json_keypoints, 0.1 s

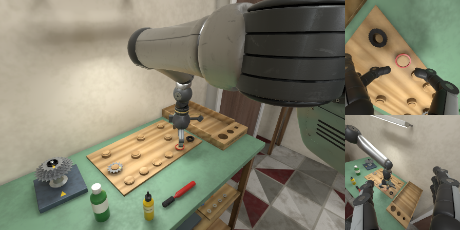R 512 -113 537, 51 81 -28, 85 -43 31, 126, tips 0 -75 145, 23 74 147, 0 74 147, -23 74 147. L 590 183 56, 1 0 -100, -97 25 -1, 47, tips 0 33 129, 23 -103 129, 0 -31 131, -23 -98 133. Base. Camera -116 427 603, 84 -24 -49, -27 -96 2
{"right": {"points": [450.8, -210.6, 570.3, 450.6, -81.8, 514.0, 574.3, -144.6, 559.8], "thumb": [0.0, -75.3, 145.1], "index": [23.0, 73.6, 146.7], "middle": [0.0, 73.6, 146.7], "ring": [-23.0, 73.6, 146.7]}, "left": {"points": [589.4, 182.6, 175.7, 557.8, 191.3, 55.5, 622.6, 174.8, 55.9], "thumb": [0.0, 33.2, 128.7], "index": [23.0, -102.9, 128.8], "middle": [0.0, -31.4, 130.8], "ring": [-23.0, -98.1, 133.1]}, "base": [0.0, 0.0, 0.000]}

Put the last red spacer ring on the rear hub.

{"right": {"points": [450.7, -210.4, 570.2, 450.5, -81.7, 514.0, 574.2, -144.4, 559.9]}, "left": {"points": [589.2, 182.7, 156.4, 557.0, 191.0, 36.2, 622.3, 174.3, 36.5], "thumb": [0.0, 33.3, 128.6], "index": [23.0, -102.8, 128.9], "middle": [0.0, -32.3, 130.5], "ring": [-23.0, -103.0, 128.3]}, "base": [0.1, 0.1, 0.000]}
